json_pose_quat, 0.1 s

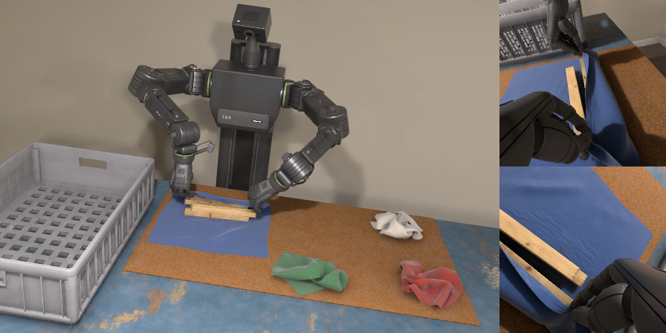R 555 -109 60, -57 1 -82, 82 0 -57, 0, tips 12 37 104, 18 45 106, 1 41 106, -10 38 102, -23 40 91. L 563 117 62, -47 0 -89, -27 95 14, 0, tips 15 -47 100, 17 -54 104, 4 -35 103, -10 -43 102, -23 -45 91. Base. Camera 1941 173 807, -91 -6 -41, -12 99 10
{"right": {"position": [0.555, -0.109, 0.060], "rotation": [0.213, -0.676, -0.673, 0.209], "gripper": 0.000, "thumb": [0.012, 0.037, 0.104], "index": [0.018, 0.045, 0.106], "middle": [0.001, 0.041, 0.106], "ring": [-0.010, 0.038, 0.102], "little": [-0.023, 0.040, 0.091]}, "left": {"position": [0.563, 0.117, 0.062], "rotation": [0.236, 0.151, -0.959, -0.038], "gripper": 0.000, "thumb": [0.015, -0.047, 0.100], "index": [0.017, -0.054, 0.104], "middle": [0.004, -0.035, 0.103], "ring": [-0.010, -0.043, 0.102], "little": [-0.023, -0.045, 0.091]}, "base": [0.000, 0.000, 0.000]}

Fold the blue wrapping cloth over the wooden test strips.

{"right": {"position": [0.538, -0.108, 0.060], "rotation": [0.213, -0.673, -0.675, 0.215], "thumb": [0.016, 0.058, 0.094], "index": [0.016, 0.028, 0.099], "middle": [0.004, 0.033, 0.102], "little": [-0.023, 0.040, 0.092]}, "left": {"position": [0.546, 0.118, 0.062], "rotation": [0.237, 0.151, -0.959, -0.038], "thumb": [0.015, -0.054, 0.096], "index": [0.017, -0.047, 0.102], "middle": [0.004, -0.034, 0.103], "ring": [-0.011, -0.044, 0.102]}, "base": [0.012, -0.001, 0.000]}
